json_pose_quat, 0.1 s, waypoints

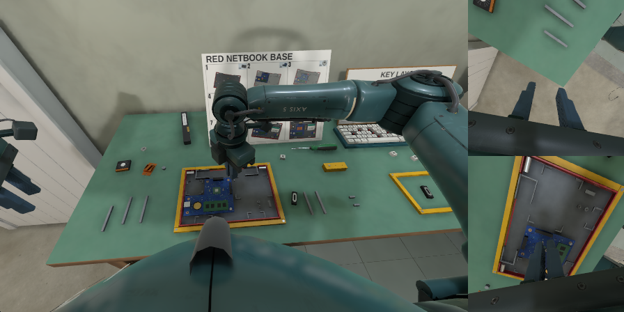R 399 -26 908, 0 0 -100, -84 -54 0, 5. L 324 385 972, 0 1 -100, -95 -32 0, 34. Base. Head -5 48. Camera 108 -7 1298, 67 -6 -74, -9 -100 0
{"right": {"position": [0.399, -0.026, 0.908], "rotation": [0.002, 0.877, -0.480, 0.000], "gripper": 0.005}, "left": {"position": [0.324, 0.385, 0.972], "rotation": [0.002, -0.811, 0.585, 0.003], "gripper": 0.034}, "base": [0.000, 0.000, 0.000], "head": [-0.085, 0.837]}

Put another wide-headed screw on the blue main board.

{"right": {"position": [0.394, 0.007, 0.908], "rotation": [-0.002, 0.891, -0.453, -0.002]}, "left": {"position": [0.325, 0.385, 0.971], "rotation": [0.002, -0.809, 0.588, 0.005]}, "head": [-0.074, 0.833]}
